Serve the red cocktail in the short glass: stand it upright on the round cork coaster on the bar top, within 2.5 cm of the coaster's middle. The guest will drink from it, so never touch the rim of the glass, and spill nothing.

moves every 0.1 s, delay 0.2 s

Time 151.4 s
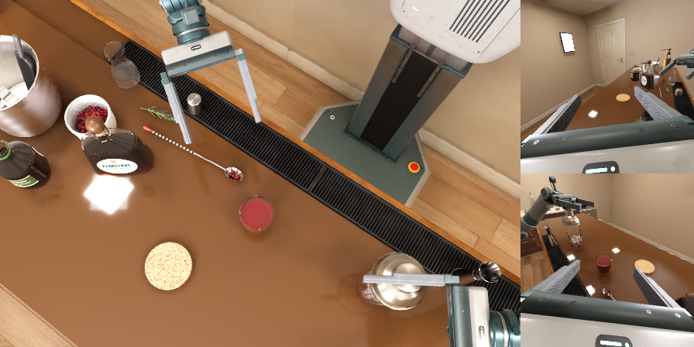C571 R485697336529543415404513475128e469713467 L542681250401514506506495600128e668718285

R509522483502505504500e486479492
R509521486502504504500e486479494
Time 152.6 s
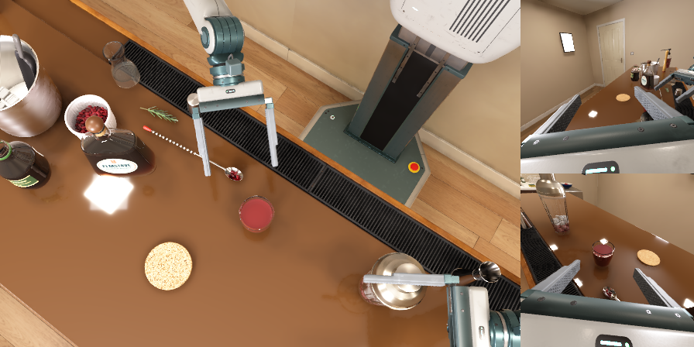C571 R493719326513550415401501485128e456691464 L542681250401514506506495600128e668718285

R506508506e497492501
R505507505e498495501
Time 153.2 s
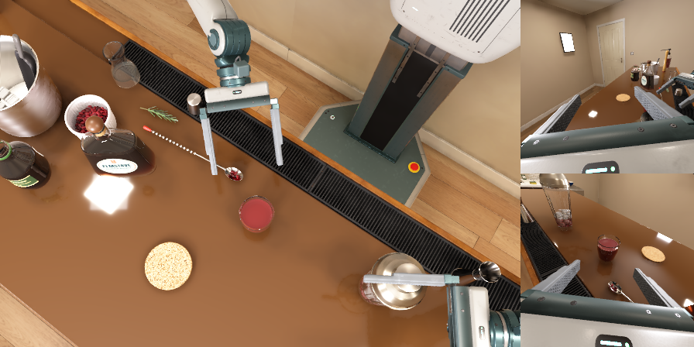C571 R495723328513550415401500485128e455687465 L542681250401514506506495600128e668717285

hold
hold
hold
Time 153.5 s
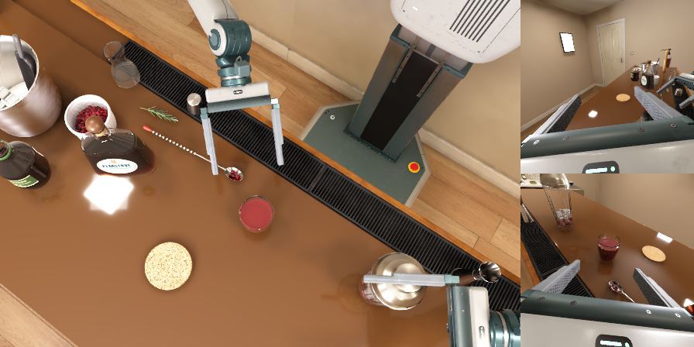C571 R496724328514550415401500484128e455687465 L542681250401514506506495600128e668717285

R501499502
R502498502
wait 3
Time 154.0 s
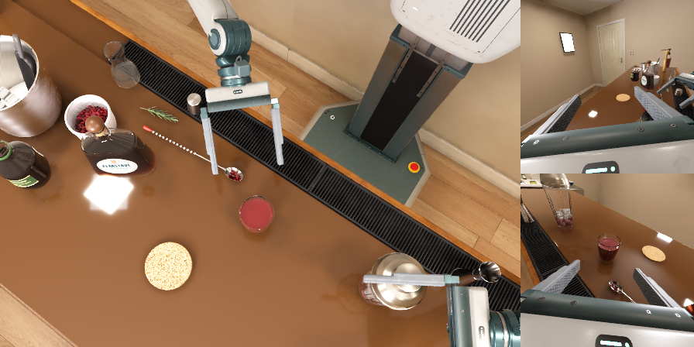C571 R496723329514550415401500484128e455687465 L542681250401514506506495600128e668717285

R503502493
R504506483
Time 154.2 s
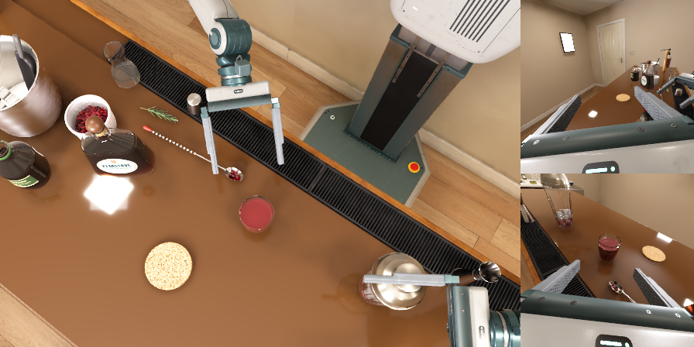C571 R496723329514550415401500485128e455687465 L542681250401514506506495600128e668717285

R507512469
R508516459499500500490
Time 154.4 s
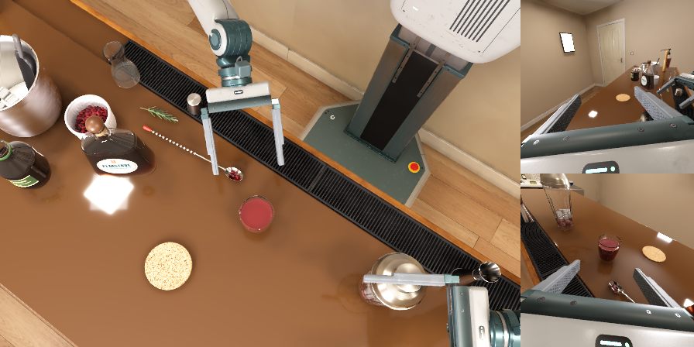C571 R496724328514550415401500484128e455687465 L542681250401514506506495600128e668717285

R510518454e505530451
R510518453500500500476e507528450
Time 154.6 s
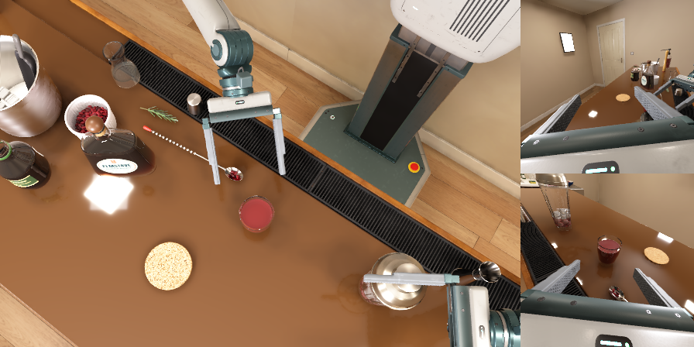C571 R497726322514550415401500484128e455691460 L542681250401514506506495600128e668717285

R509516456e508524453
R508514462500500501464e509520459
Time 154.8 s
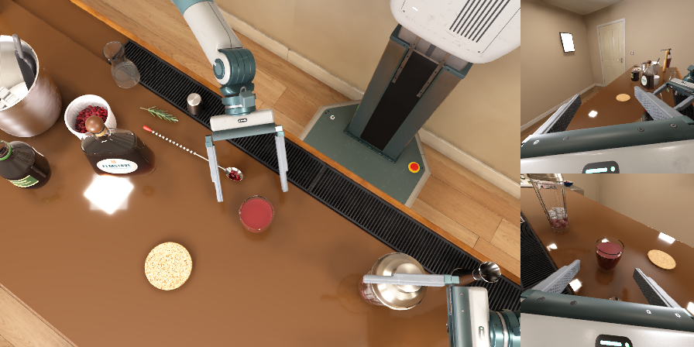C571 R498730313514550414401500484128e456697452 L542681250401514506506495600128e668717285

R506511472
R505507481
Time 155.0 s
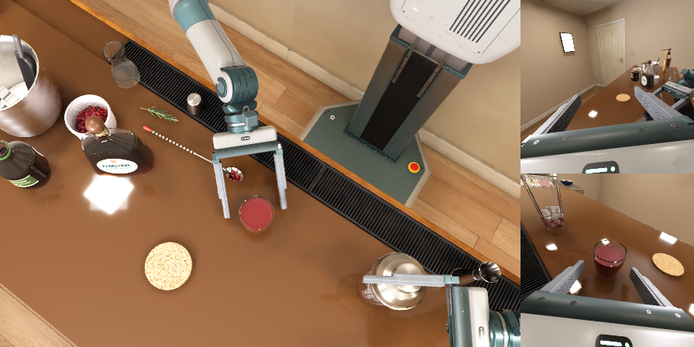C571 R500733303514550415401500484092e458703440 L542681250401514506506495600128e668717285

R503504490
hold
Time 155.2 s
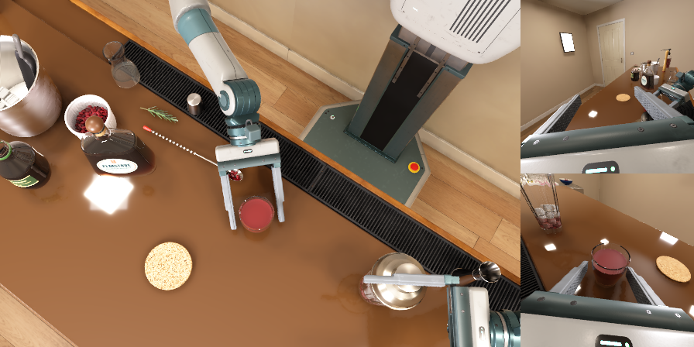C571 R501735300514550415401500484092e459704437 L542681250401514506506495600128e668717285

hold
R500499501500500500460
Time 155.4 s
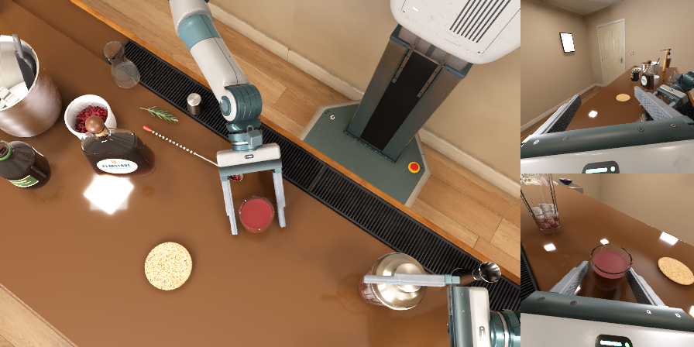C571 R501736298514550415401500484092e460706435 L542681250401514506506495600128e668717285

R500498501500500500460
R500498501500500500460
